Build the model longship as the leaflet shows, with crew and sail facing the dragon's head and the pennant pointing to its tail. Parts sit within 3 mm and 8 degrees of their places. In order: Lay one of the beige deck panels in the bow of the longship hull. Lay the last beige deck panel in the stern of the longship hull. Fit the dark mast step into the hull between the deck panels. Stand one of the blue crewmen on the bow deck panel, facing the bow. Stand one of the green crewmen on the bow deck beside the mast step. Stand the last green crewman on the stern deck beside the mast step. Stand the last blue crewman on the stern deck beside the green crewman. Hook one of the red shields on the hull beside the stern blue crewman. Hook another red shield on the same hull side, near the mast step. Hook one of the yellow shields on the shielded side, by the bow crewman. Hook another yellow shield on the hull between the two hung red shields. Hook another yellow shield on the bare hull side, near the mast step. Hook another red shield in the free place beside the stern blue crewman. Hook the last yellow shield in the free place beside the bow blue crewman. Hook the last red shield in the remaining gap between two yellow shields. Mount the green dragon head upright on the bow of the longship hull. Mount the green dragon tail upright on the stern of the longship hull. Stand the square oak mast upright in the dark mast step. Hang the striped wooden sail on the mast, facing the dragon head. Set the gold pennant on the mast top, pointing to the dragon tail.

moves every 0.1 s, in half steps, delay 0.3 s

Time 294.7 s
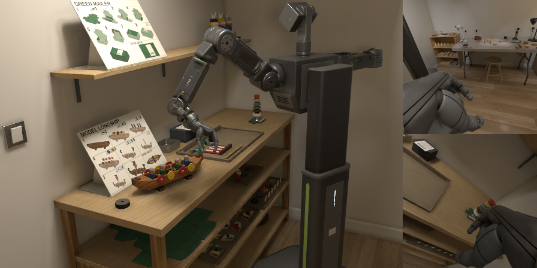C518 R643618807500600500430500572021t513516605i513562605m505537562r492534555l482533550e725567755 L498618588502582442400500496019t513482605i513439605m505463562r492467555l482467550e515526629

B504489480
B502496491
B504497490
B509494480
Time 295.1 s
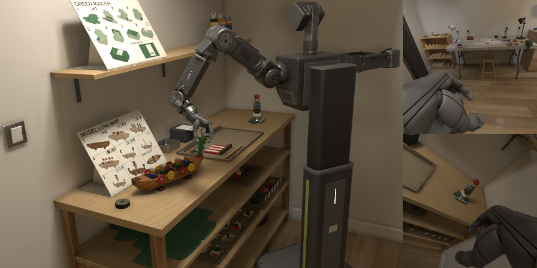C518 R662618810500600500438500579021t513516605i513562605m505537562r492534555l482533550e738567749 L495618608496582442400500507019t513482605i513439605m505463562r492467555l482467550e516526646

B515489466
B521484454
B526480443
B529477434
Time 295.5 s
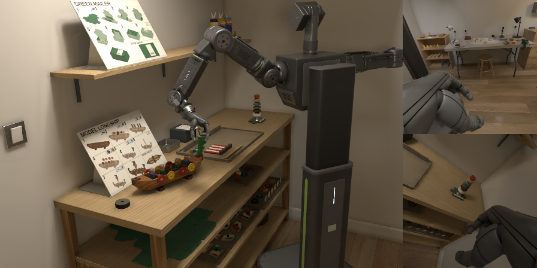C518 R669617810501600501443500582021t513516605i513562605m505537562r492534555l482533550e743567747 L491619617493582443401500513019t513482605i513439605m505463562r492467555l482467550e515526657

B531475428
B533474424
B534473422
B533473422
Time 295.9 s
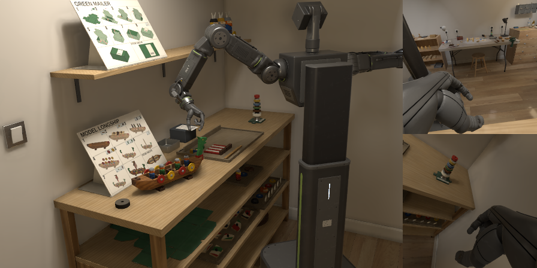C518 R697618815501600500459500591021t513516605i513562605m505537562r492534555l482533550e757567739 L486618659482582445405500531019t513482605i513439605m505463562r492467555l482467550e517526692

B532474425
B530477431
B527479439
B523483448
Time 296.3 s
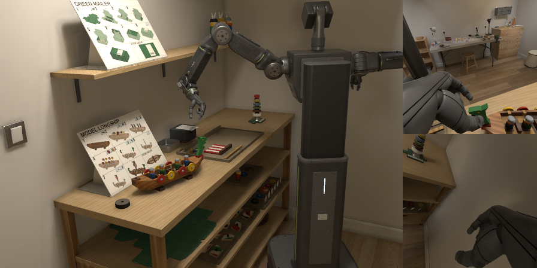C518 R730618813500600500480500598021t513516605i513562605m505537562r492534555l482533550e771567725 L490618708471582450414500551019t513482605i513439605m505463562r492467555l482467550e527526733

B518487459
B512491472
B506495486
hold
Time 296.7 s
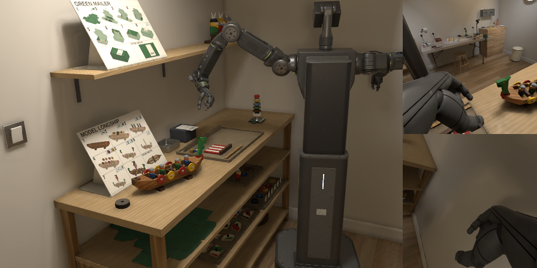C518 R752618807500600500496500600021t513516605i513562605m505537562r492534555l482533550e779567713 L499618741463582456423500564019t513482605i513439605m505463562r492467555l482467550e539526760

hold
hold
hold
hold
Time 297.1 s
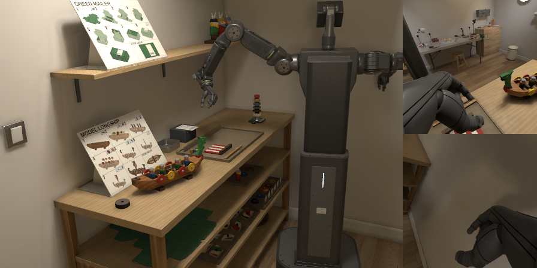C518 R756618805500600500498500600021t513516605i513562605m505537562r492534555l482533550e780567711 L500618745462582457425500566019t513482605i513439605m505463562r492467555l482467550e541526764

hold
hold
hold
L498504499
